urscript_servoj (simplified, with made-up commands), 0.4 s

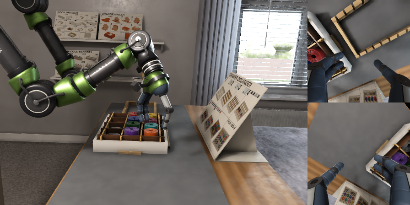R joints -9 25 100 -32 -98 -137, 620 -194 162, 0 0 -100, -69 73 0, 72, tips 0 -45 145, 12 44 146, -12 44 147. L joints 3 22 101 -31 -94 -138, 607 306 137, 0 0 -100, 58 82 0, 72, tips 0 45 145, 12 -44 147, -12 -44 147. Torso joints 602. Base. Camera 607 -985 415, 1 97 -24, 100 0 4
right: servoj([-0.1565, 0.4374, 1.7476, -0.5641, -1.7167, -2.3890])
right: rq_move(110)
right: set_thumb([0.000, -0.045, 0.145])
right: set_index([0.012, 0.044, 0.146])
right: set_middle([-0.012, 0.044, 0.147])
left: servoj([0.0538, 0.3804, 1.7561, -0.5339, -1.6400, -2.4135])
left: rq_move(110)
left: set_thumb([0.000, 0.045, 0.145])
left: set_index([0.012, -0.044, 0.147])
left: set_middle([-0.012, -0.044, 0.147])
set_torso([0.602])
set_base([0.000, 0.000, 0.0000])

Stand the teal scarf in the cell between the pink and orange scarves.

halt
